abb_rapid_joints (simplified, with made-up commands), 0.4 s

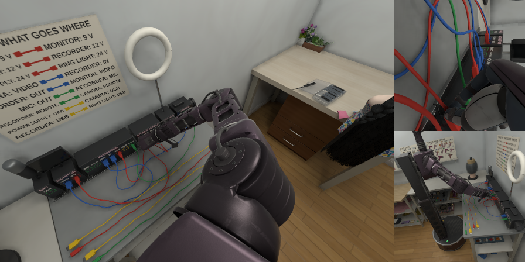R joints 45 60 -87 80 3 5 12, 516 -294 56, 62 -18 -77, 31 95 2, 0, tips 15 33 104, 14 45 105, 6 37 56, -8 34 50, -18 34 45. Torso joints 733. Base. Head -59 52. Camera 88 -68 697, 31 -53 -79, -86 -51 0
MoveAbsJ [45.0,60.4,-86.9,80.2,2.5,5.5,11.8], v10, fine, tool0;
g_MoveTo 0.0;
Set_thumb [14.7,33.4,104.1];
Set_index [13.9,44.7,105.1];
Set_middle [5.5,37.0,56.3];
Set_ring [-8.5,34.4,50.0];
Set_little [-17.7,33.6,45.4];
Set_torso [732.9];
Set_base [0.0,0.0,0.0];
Set_head [-59.5,52.0];

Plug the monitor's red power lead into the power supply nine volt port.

MoveAbsJ [45.0,60.4,-86.9,80.1,2.5,5.5,11.8], v10, fine, tool0;
g_MoveTo 11.2;
Set_thumb [11.5,21.4,104.2];
Set_index [12.0,54.3,105.3];
Set_middle [5.5,35.4,61.2];
Set_ring [-8.2,33.7,53.6];
Set_little [-18.1,33.3,49.6];
Set_base [0.1,-0.1,0.0];
